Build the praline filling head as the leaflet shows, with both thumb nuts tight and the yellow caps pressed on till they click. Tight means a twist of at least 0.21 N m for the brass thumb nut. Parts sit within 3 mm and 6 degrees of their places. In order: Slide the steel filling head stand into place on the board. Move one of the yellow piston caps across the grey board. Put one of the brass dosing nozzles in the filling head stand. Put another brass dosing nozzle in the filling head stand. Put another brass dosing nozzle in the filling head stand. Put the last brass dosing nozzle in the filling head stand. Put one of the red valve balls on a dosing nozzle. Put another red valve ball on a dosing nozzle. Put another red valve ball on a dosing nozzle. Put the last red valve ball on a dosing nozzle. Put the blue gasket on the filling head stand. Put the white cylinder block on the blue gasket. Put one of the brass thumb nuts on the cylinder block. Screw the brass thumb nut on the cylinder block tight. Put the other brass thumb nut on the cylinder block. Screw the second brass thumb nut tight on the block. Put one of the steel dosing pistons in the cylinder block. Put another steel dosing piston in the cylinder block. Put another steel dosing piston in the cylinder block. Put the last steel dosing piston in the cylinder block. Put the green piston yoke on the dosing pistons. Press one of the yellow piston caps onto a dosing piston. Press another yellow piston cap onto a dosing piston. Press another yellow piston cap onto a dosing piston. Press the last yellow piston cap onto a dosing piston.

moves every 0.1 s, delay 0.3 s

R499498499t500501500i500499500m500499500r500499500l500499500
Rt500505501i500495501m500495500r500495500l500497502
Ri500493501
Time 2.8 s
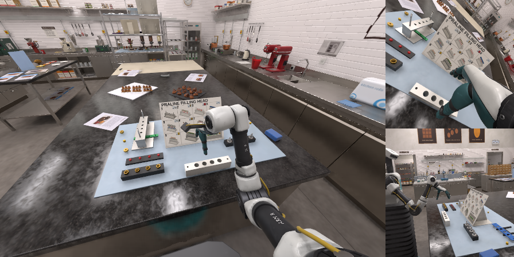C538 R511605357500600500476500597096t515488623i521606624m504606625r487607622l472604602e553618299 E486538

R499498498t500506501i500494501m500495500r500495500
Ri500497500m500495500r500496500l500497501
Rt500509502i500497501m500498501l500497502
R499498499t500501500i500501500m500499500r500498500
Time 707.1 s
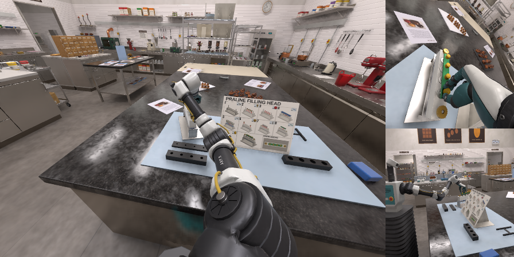C536 R502593432500600500517500598010t515530624i524553627m506556625r490540565l479539559e529586344 E442534

Rr500500497l500500498
Rr500500497l500500498
hold
Rr500501498l500501498
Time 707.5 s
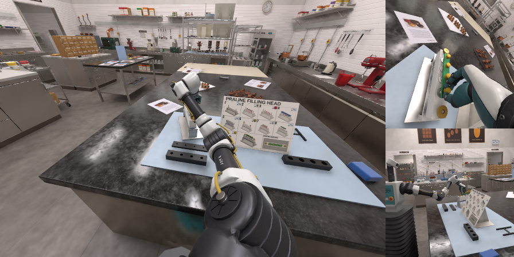C536 R502593432500600500517500598009t515532624i524554625m507557625r490540561l479540555e529586344 E442534

hold
hold
Rr499501499l500501499
R501497498
hold
Rr500501499
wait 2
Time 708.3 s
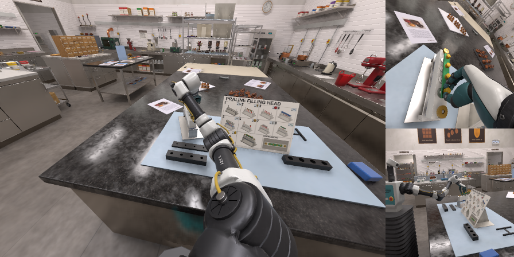C536 R502593432500600500517500598009t515532624i524554625m507557625r490542557l478542551e529585344 E442534

R500496498
R500495498
R500495498
R501495498
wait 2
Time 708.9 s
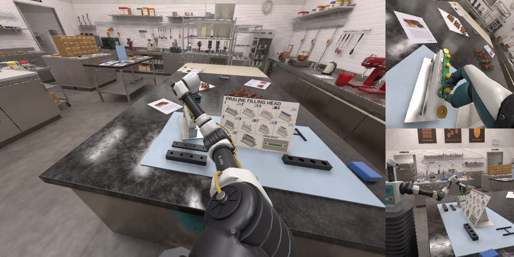C536 R502593432500600500517500598009t515532624i524554625m507557625r490542556l478542551e529585344 E442534

Rt500513496i498495498m499493497r500501499
Rt500515495i498494498m499492497
Rt501517494i498493497m499491496
Ri498492497
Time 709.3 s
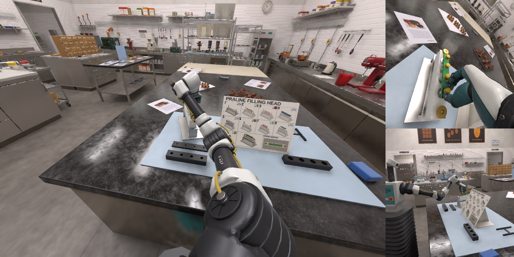C536 R502592432500600500517500598009t515532624i524554625m507557625r490542556l478542551e529585344 E442534

R500498498
R500500498
R500501497
R501500498
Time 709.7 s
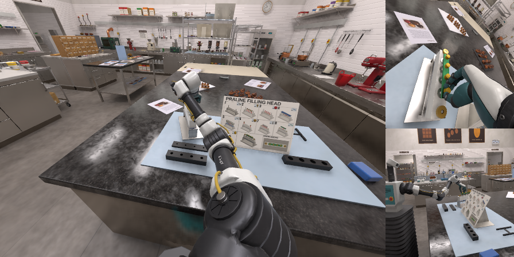C536 R503592432500600500517500598008t515533623i524554625m506557625r490543556l478542551e529585344 E442534

R501499498
Rt500510497i499495498m500493497
hold
hold
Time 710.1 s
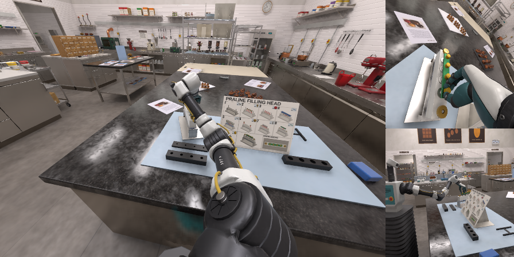C536 R503593432500600501517500598008t515533623i524554625m506557625r490543556l478542551e529586344 E442534

Rt500511497
hold
hold
R501499498
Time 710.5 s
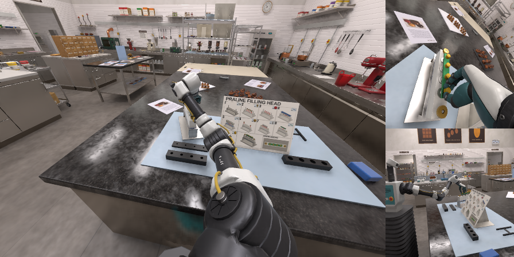C536 R503593432500600500517500598008t515532624i524554625m506557625r490543556l478542551e530586344 E442534

hold
hold
Rt500513496
Rt500506498i499498499m500497498
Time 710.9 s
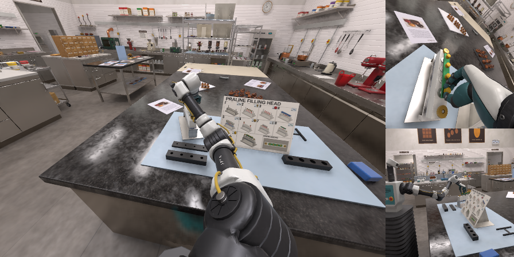C536 R503593432500600500517500598008t515532624i524554625m506557625r490543556l478542551e530586344 E442534

R500498498t500499500i500501500m500501500
Rt500497500i500502500m500502500
R500496498t500496500i500504500m500504500
R501491498t500495500i501510500m500507500r500498502l500499502
R501483498t500497500i500510500r500499504l501498503
R500472498t500501500i500506500r500497504l501498505
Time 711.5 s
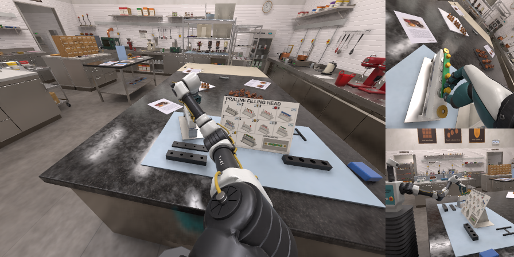C536 R502593432500600500517500598014t515529624i524557625m506559625r490543556l478542551e529586344 E442534

R500465498r500499506l500499504
R500467498r500500504
R500473498r500500504l500500502
R500481498
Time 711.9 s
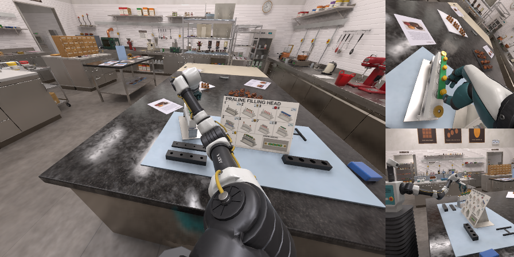C536 R502584432499600500517500598023t515528624i524566625m506565625r490540561l479539556e524582346 E442534

R501487498r500500502l501500502
R501493498
Rr500500501
Rl500500501
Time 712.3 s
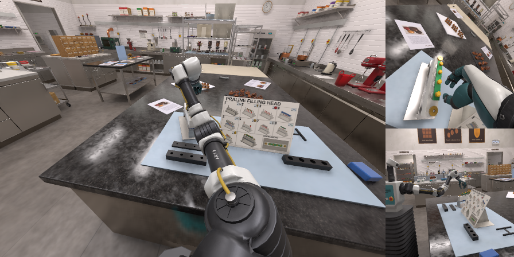C536 R502577432499600500517500598022t515528624i524566625m506565625r490540565l478539558e519578347 E442534

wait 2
R505492496501501500500t500486500i500513500m501513500
R511485493502501499500t500475500i500525500m500525500
R518476490503502499500t500466500i500533500m500530501
R523471487504502499500t500473499i500527499m500528500
